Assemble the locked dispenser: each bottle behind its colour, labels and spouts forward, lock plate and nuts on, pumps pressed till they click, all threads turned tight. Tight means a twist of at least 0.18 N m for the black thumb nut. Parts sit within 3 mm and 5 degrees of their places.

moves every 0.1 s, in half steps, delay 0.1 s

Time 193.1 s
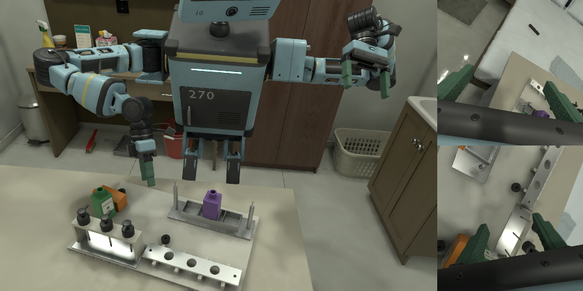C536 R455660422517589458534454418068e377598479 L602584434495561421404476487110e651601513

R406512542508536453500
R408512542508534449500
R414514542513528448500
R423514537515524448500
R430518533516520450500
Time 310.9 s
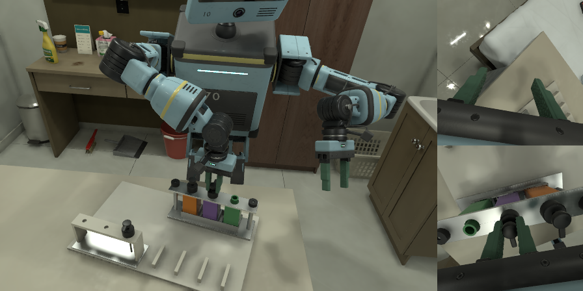C536 R506665422500600499405500532020e441579450 L589643404507582443416475453070e646612481

hold
R500500502
R498498502
R498486500
R498472500
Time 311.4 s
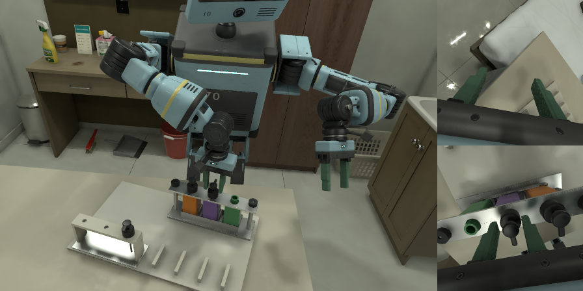C536 R506664422499600498405500532036e441578450 L589643404507582443416475453070e646612481

R495452497500498500500
R486442491
R466454479500496500500
R443478468500494500500
R427500458502494498500
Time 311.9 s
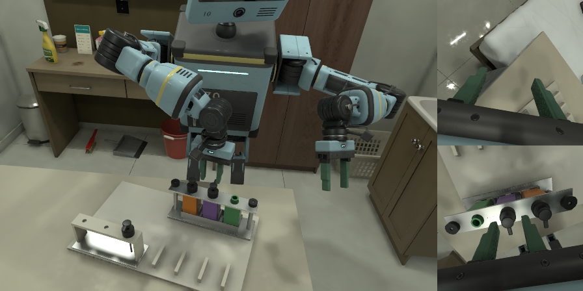C536 R502653420499600498405500530036e437573452 L589643404507582443416475453070e646612481

R416512452502492498500
R414518452500492500500
R414518452500492500500
R414518452500492500500
R414518450500490500500e468518506
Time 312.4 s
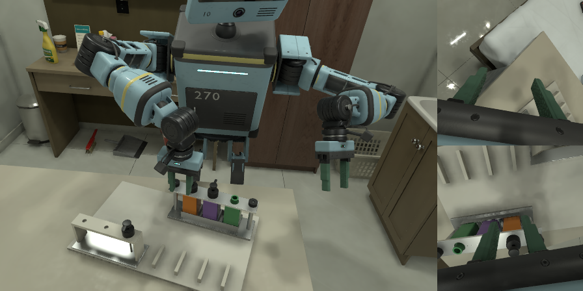C536 R480655407500600499403501523036e422579454 L589643404507582443416475453070e646612481

R412516449500490500500e470520506
R414516452500492500500e473524505
R417516454500492500500
R427516458500492500500
R446510466
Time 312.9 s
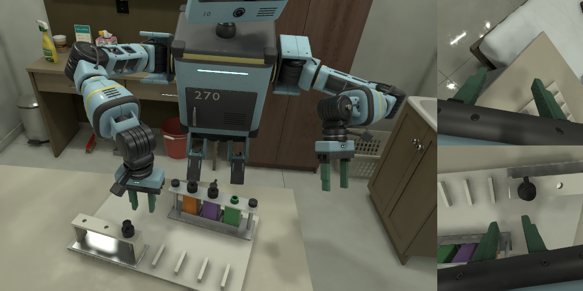C536 R457659394501600499401501515036e414585455 L589643404507582443416475453070e646612481

R466506479500498502500
R484502491
hold
R500500500498500500500
hold
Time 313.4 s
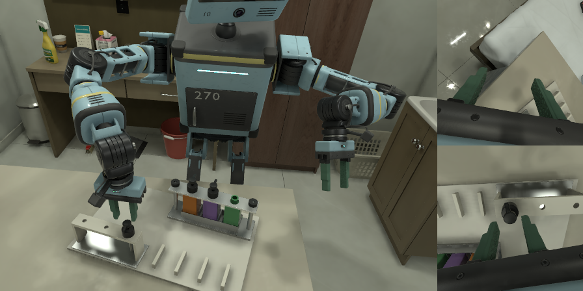C536 R448661388500600499401500512036e413588455 L589643404507582443416475453070e646612481

hold
R500506500
R500514500
R500528500500502500500
R502536500
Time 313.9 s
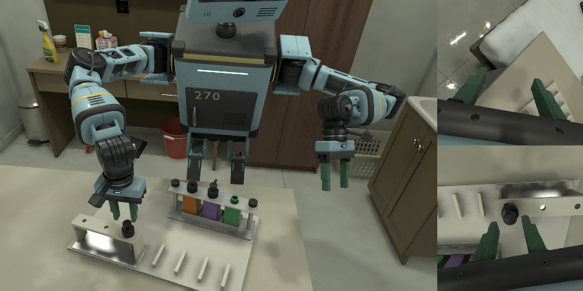C536 R448662388501600499401501512036e413589455 L589643404507582443416475453070e646612481

R502538500
R500534500
R500524502
R500512500
hold
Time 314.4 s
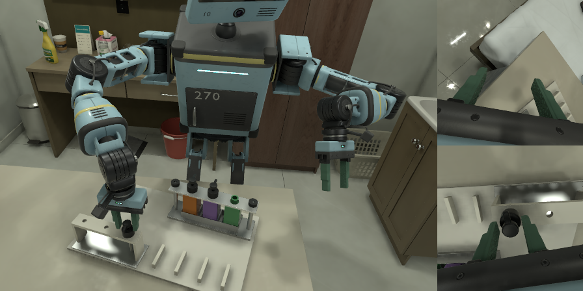C536 R449671388501600499401501513036e413593454 L589643404507582443416475453070e646612481

R500502500
R500500502500500500464
hold
hold
hold
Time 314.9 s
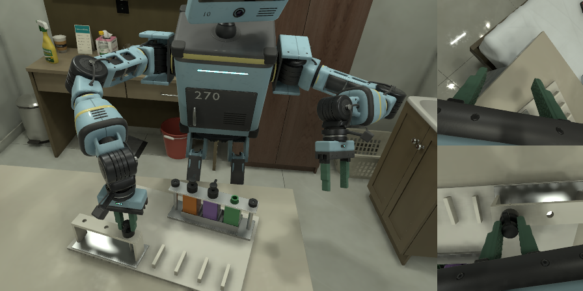C536 R449671388501600498401501513021e413594454 L589643404507582443416475453070e646612481

hold
hold
R500484500
R500464498
R500436498
R500414500
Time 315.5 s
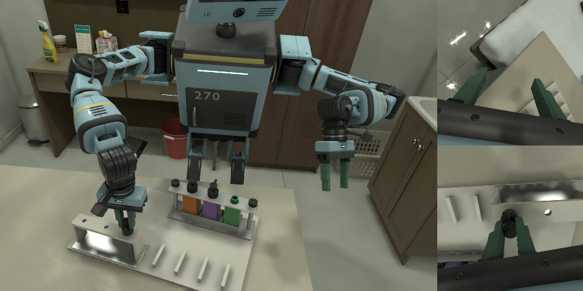C536 R448668388501600498401501513018e413592454 L589643404507582443416475453070e646612481

R502400500
R506404501502494500500e508450512
R519420506502478500500
R534442511500460500500
R551468519500442500500
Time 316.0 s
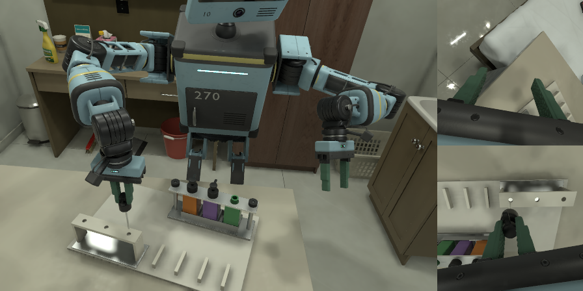C536 R450644389501600499400501506018e413580457 L589643404507582443416475453070e646612481

R563486523500428500500
R569494524500422500500
R570494527500420500500
R570494527500420500500
R570494527502420500500
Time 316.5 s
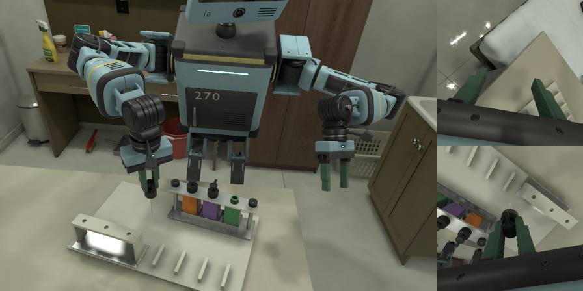C536 R467639395501600499418500443018e418578456 L589643404507582443416475453070e646612481

R568494526502420500500e533498488
R570494527500420500500e533496490
R568494526500420500500e535496491
R568496526500420500500
R569492524500422498500
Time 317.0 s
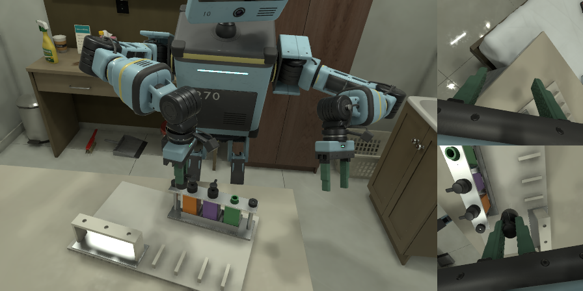C536 R486637403500600499480500402018e426578453 L589643404507582443416475453070e646612481

R570496527500420498500
R570494527500420500500
R570492527500420500500
R569492524500420500500
R567496524500422500500
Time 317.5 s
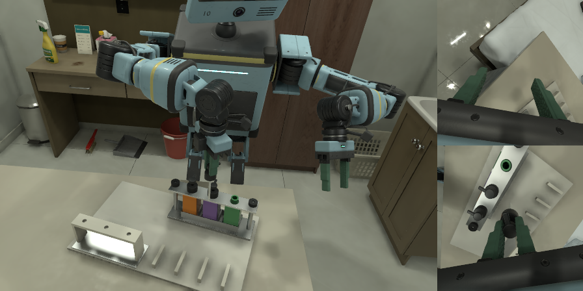C536 R505635410501600500553499415018e438580450 L589643404507582443416475453070e646612481

R564504525500424500500
R561510523500430500500
R546514516500448500500e535506499
R527516510500468500500
R511510504500486498500
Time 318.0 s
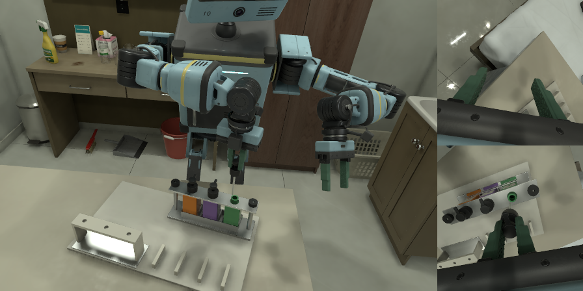C536 R521637417500600500593500464018e450582448 L589643404507582443416475453070e646612481

R502504502500496498500
hold
hold
hold
hold
R500504500
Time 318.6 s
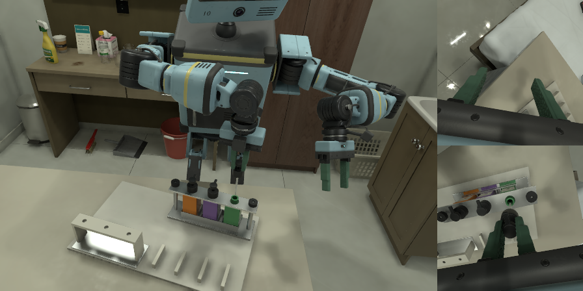C536 R522638417501600500596499471018e451583448 L589643404507582443416475453070e646612481

R500514500500502502500
R502530500
R502546500502502502500
R500560500
R500568500498500500500
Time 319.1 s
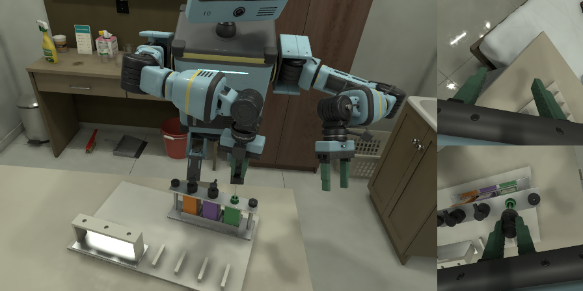C536 R522646417500600500595501469018e452586448 L589643404507582443416475453070e646612481

R502564502492500500500
R501554504489500502500
R503536505491500502500
R501520504493500503500
R500512502
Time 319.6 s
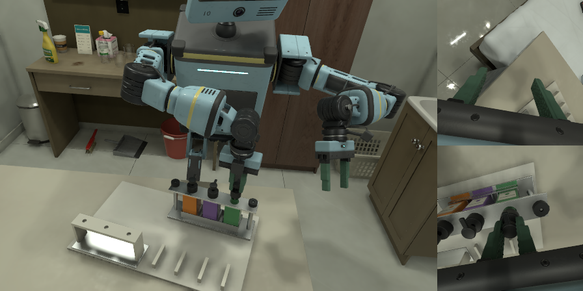C536 R523660418498600494595500469019e452593446 L589643404507582443416475453070e646612481

R500510500
R498506498
R498504498
R499502496
R499500496
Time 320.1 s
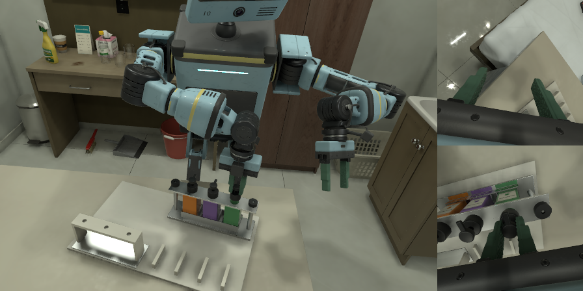C536 R523662418498600493595500469020e452593446 L589643404507582443416475453070e646612481

R499500496502500500500
R499500496504500499500
R498502498507500497500
R498502500509500498500
R500502500507500497500
